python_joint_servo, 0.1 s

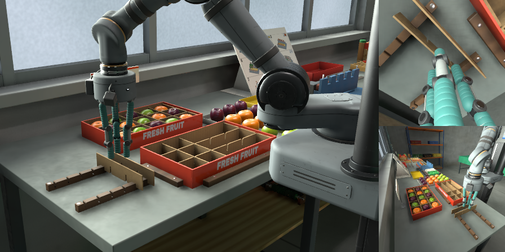R joints -53 24 34 93 -16 62 12, 499 316 80, -1 0 -100, -1 -100 0, 29. Torso joints 693. Base. Camera -339 911 497, 66 -67 -33, -71 -71 1
arm.servo_j([-0.928, 0.427, 0.593, 1.629, -0.287, 1.087, 0.217])
arm.gripper.move(0.029)
torso.move(0.693)
base.move(0.000, 0.000, 0.000)

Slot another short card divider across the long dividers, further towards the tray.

arm.servo_j([-0.936, 0.440, 0.637, 1.656, -0.259, 1.000, 0.237])
